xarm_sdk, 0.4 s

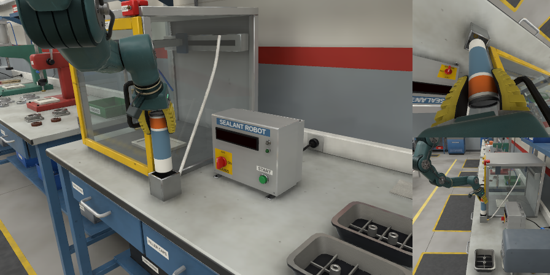R 51 423 194, 7 45 -89, -99 11 -2, 44. Base. Camera 165 -413 443, 1 95 -32, 100 -2 -5
arm.set_servo_cartesian([50.9, 423.3, 193.8, -178.9, 27.1, -96.0])
arm.set_gripper_position(406)
base.move(0.0, 0.0, 0.0)

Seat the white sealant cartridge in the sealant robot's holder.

arm.set_servo_cartesian([50.4, 423.5, 169.3, -179.0, 27.3, -96.1])
arm.set_gripper_position(315)
